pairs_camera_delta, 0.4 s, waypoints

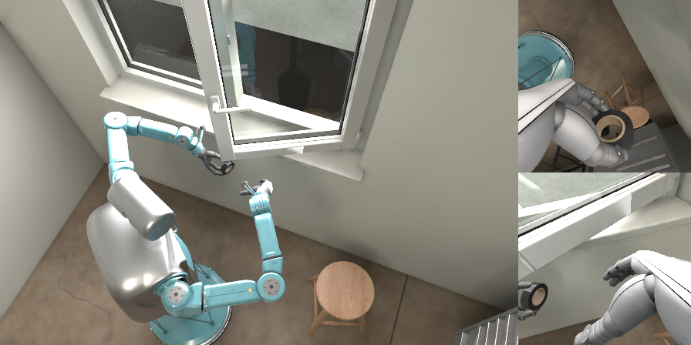R -25 62 1692, -54 -1 84, 77 -40 50, 88, tips 15 -5 125, 21 98 125, 4 98 125. L -150 -29 1857, 94 35 -3, 20 -60 -77, 58, tips 15 -11 125, 21 -84 126, 4 -84 125. Camera 2596, -5 -48 -88

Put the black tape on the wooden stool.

R: position x=-5 y=-2 z=+46 rotation rx=+4.5 ry=-5.0 rz=+3.4 grip=+1 thumb thumb_x=+0 thumb_y=+1 thumb_z=+0 index index_x=+0 index_y=+0 index_z=+1 middle middle_x=+0 middle_y=+0 middle_z=+0 | L: position x=+57 y=+54 z=-29 rotation rx=-14.0 ry=+7.1 rz=-6.0 grip=-14 thumb thumb_x=+2 thumb_y=-30 thumb_z=-6 index index_x=-1 index_y=+22 index_z=-3 middle middle_x=+1 middle_y=+11 middle_z=-2
